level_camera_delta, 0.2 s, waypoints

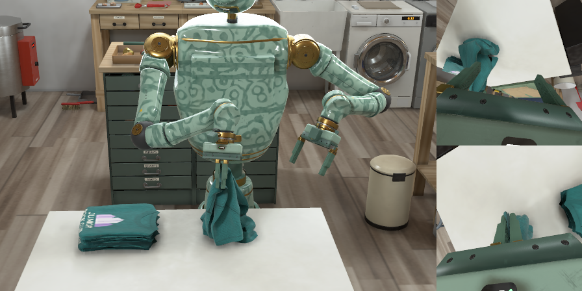R 11 808 1646, -6 90 -43, -99 1 16, 5. L 281 800 1768, -43 82 -37, 65 0 -76, 110. Base. Camera 1803, 0 38 92, 100 -1 0

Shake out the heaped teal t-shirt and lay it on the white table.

R502458503493492500499 L500500500
